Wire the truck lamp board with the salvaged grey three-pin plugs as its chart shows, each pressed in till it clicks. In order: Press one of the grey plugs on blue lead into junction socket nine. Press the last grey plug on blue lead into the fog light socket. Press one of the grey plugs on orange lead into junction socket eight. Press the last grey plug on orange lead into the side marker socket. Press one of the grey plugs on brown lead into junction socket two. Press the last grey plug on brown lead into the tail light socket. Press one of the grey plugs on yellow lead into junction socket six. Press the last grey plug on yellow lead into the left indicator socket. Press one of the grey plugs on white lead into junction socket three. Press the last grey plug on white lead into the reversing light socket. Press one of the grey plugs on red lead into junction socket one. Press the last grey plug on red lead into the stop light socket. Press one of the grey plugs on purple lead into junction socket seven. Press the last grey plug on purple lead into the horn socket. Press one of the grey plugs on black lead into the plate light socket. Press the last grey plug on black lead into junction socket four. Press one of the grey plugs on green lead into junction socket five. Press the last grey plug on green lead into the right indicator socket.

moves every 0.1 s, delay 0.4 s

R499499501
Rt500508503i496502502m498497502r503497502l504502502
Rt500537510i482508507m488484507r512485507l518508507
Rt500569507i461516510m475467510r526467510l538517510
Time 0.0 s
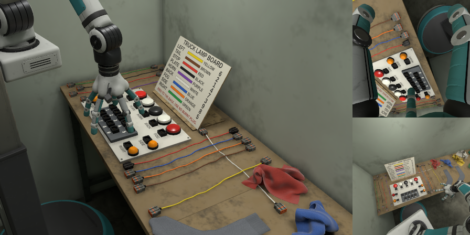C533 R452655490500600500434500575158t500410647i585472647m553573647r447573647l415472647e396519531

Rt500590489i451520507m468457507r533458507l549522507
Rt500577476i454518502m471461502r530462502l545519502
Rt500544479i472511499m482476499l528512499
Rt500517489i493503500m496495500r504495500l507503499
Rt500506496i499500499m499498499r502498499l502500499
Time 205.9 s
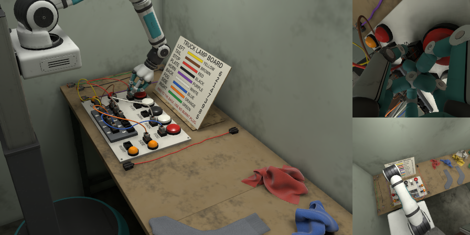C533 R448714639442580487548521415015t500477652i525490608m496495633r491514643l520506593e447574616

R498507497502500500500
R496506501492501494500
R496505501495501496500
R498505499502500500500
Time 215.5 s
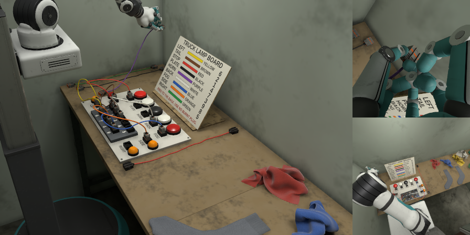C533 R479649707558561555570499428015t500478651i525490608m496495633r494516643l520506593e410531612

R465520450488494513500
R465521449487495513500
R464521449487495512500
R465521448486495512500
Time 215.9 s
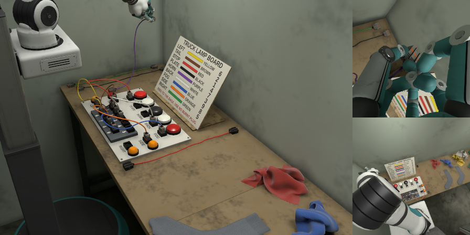C533 R467641693543572555576504435015t500478651i525490608m496495633r494516643l520506593e405521599

R469521446486497513500
R473520444485499513500
R478519442484500513500
R484519440484502513500
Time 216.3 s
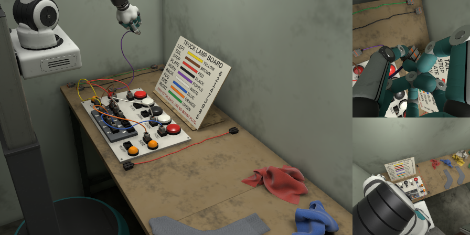C533 R448652669522589541581507442015t500478651i525490608m496495633r494516643l520506593e401515590

R488519439484504513500
R490519438484506514500
R491518437483507515500
R492519437482509516500
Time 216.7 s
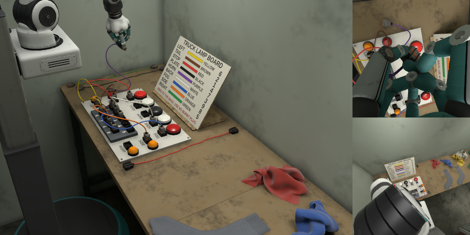C533 R438659647506597523581509441015t500478651i525490608m496495633r494516643l520506593e401514586

R493521437482510517500
R493524439482510518500
R493533446485511517500
R495543455488510514500
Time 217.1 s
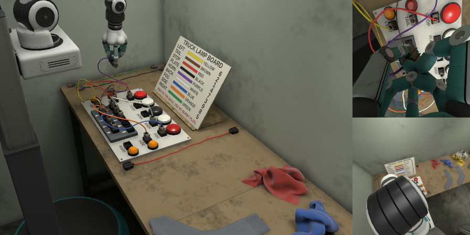C533 R432668620486599501573511433015t500478651i525490608m496495633r494516643l520506593e407516586

R497550471493507508500
R498553487
R498546495499501499500
R498534498
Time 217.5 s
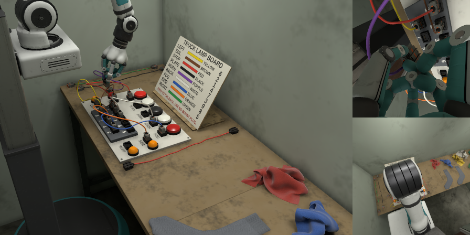C533 R428679595460590482559511420015t500478651i525490608m496495633r494516643l520506593e427526589

R499518499
hold
R500500499
hold
